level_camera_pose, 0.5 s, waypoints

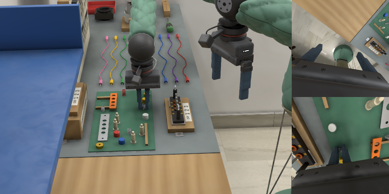R -26 777 1412, 0 100 0, -100 0 -2, 12. L 189 525 1052, 0 100 0, -41 0 91, 110. Camera 790, -1 47 88, 100 2 0
R493694603500600500400500498012 L547631513500600500459500591110

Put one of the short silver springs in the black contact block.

R506681601500600500400500498009
